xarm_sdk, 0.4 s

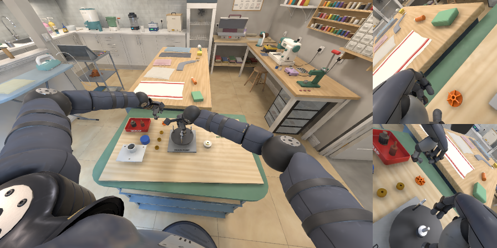R 552 230 123, 0 -1 -100, 75 66 0, 53, tips 15 13 124, 24 81 125, 6 81 125, -10 42 60, -22 40 54. L 620 420 104, 0 0 -100, -100 -7 0, 16, tips 17 -25 106, 17 -69 108, 7 -44 74, -10 -41 65, -22 -40 59. Base. Head 22 46. Camera 125 31 651, 65 26 -72, 38 -93 0
right.set_servo_cartesian([551.9, 230.0, 123.3, -179.8, 0.2, 131.1])
right.set_gripper_position(466)
right.move_thumb(14.9, 13.4, 124.3)
right.move_index(24.2, 80.8, 125.0)
right.move_middle(6.2, 81.2, 125.4)
right.move_ring(-10.4, 41.5, 59.8)
right.move_little(-21.9, 40.1, 54.3)
left.set_servo_cartesian([620.4, 420.5, 104.2, -179.9, -0.1, -86.2])
left.set_gripper_position(146)
left.move_thumb(17.2, -25.0, 106.4)
left.move_index(17.0, -69.3, 107.9)
left.move_middle(6.6, -43.6, 73.8)
left.move_ring(-10.0, -40.7, 65.4)
left.move_little(-21.6, -39.5, 59.2)
base.move(0.0, 0.0, 0.0)
head.move(22.1, 45.8)

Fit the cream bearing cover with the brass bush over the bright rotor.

right.set_servo_cartesian([563.6, 167.5, 156.7, -179.9, 0.3, 126.8])
right.set_gripper_position(519)
right.move_thumb(15.0, 10.6, 124.2)
right.move_index(24.1, 83.2, 124.9)
right.move_middle(6.2, 83.4, 125.2)
right.move_ring(-10.4, 41.4, 64.7)
right.move_little(-21.9, 40.1, 57.3)
left.set_servo_cartesian([620.5, 420.5, 104.2, -179.9, -0.1, -86.2])
left.set_gripper_position(144)
left.move_thumb(17.1, -25.0, 106.4)
left.move_index(16.6, -68.8, 108.2)
left.move_middle(6.6, -43.1, 73.6)
left.move_ring(-10.0, -40.8, 64.8)
left.move_little(-21.3, -39.5, 58.6)
